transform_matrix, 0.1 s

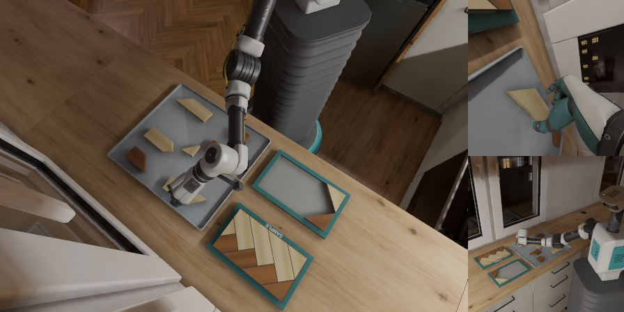R 412 -694 39, -44 -32 -84, 57 -82 2, 47, tips 15 4 125, 15 89 125, 6 43 74, -10 40 66, -21 39 60. Base. Camera 702 -619 851, -38 15 -91, 38 92 -1
matrix: 0.696 0.570 -0.436 0.412 0.471 -0.821 -0.322 -0.694 -0.542 0.019 -0.840 0.039; gripper: 0.047; thumb: 0.015 0.004 0.125; index: 0.015 0.089 0.125; middle: 0.006 0.043 0.074; ring: -0.010 0.040 0.066; little: -0.021 0.039 0.060
base: 0.000 0.000 0.000

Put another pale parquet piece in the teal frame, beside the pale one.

matrix: 0.694 0.571 -0.438 0.412 0.471 -0.821 -0.323 -0.693 -0.544 0.018 -0.839 0.025; gripper: 0.042; thumb: 0.015 0.008 0.125; index: 0.015 0.085 0.125; middle: 0.007 0.043 0.075
